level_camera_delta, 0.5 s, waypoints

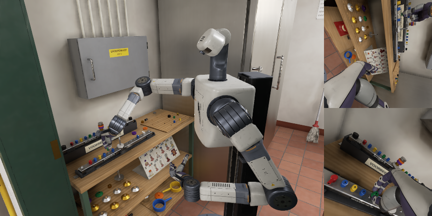R -341 585 985, -8 99 9, -68 -12 72, 8, tips 15 33 124, 24 55 125, 6 56 125, -10 43 56, -22 42 51. L 63 609 859, 23 -26 94, 66 -66 -34, 96, tips 15 12 123, 21 -106 124, 4 -106 125, -13 -107 122, -28 -104 102. Base. Camera 662, -2 34 94, 100 4 0

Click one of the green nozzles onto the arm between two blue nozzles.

R499514502500500500492t501519493i498490497m500492496r500500500l500500500 L500500500 B500500500
